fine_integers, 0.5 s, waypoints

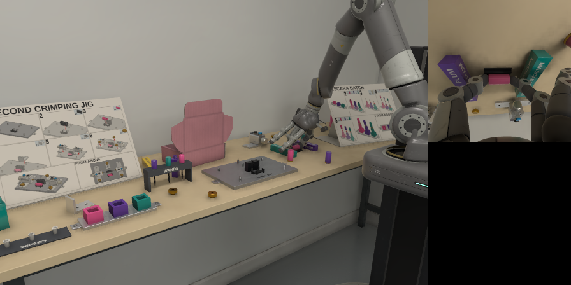R 0 -494 878, 8 -34 -94, 100 -1 9, 43, tips 0 -35 176, 30 121 160, 0 31 178, -30 124 157. Base. Camera 1120 454 1283, -56 -78 -27, -81 58 0
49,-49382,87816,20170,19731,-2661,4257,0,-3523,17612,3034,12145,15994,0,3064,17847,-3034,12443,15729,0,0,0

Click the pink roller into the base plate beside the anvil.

1475,-49057,90665,20294,19911,-2351,2478,0,-2166,17297,3034,10983,16853,0,1232,17231,-3034,11072,16818,2,0,4
